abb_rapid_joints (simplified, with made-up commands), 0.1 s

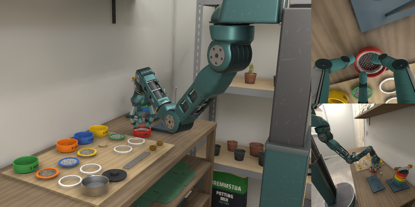R joints 26 34 94 -15 -91 -162, 530 -246 51, 0 0 -100, -66 76 0, 40, tips 0 -29 152, 24 14 152, -24 14 152. Torso joints 637. Base. Camera -184 979 509, 45 -86 -25, -88 -47 2
MoveAbsJ [25.6,33.9,94.3,-14.7,-90.5,-161.6], v10, fine, tool0;
g_MoveTo 39.7;
Set_thumb [0.0,-28.8,152.0];
Set_index [23.9,13.8,152.1];
Set_middle [-24.4,14.1,152.1];
Set_torso [637.1];
Set_base [0.0,0.0,0.0];

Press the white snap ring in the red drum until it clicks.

MoveAbsJ [25.8,34.5,93.2,-14.5,-89.9,-161.7], v50, fine, tool0;
g_MoveTo 42.8;
Set_thumb [0.0,-29.6,152.2];
Set_index [25.7,14.6,152.8];
Set_middle [-26.0,14.8,152.6];
